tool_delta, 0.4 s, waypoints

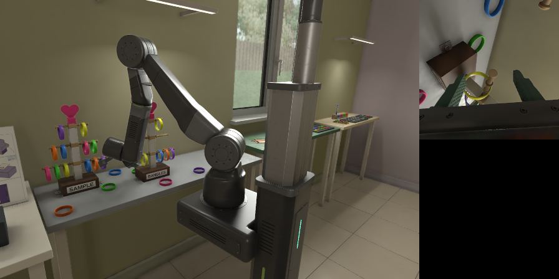R -349 402 1098, -1 48 88, -61 -70 37, 77. Base. Camera 522, 1 27 96, 100 -3 0

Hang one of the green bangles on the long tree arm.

R540493478493519452500 B500500500
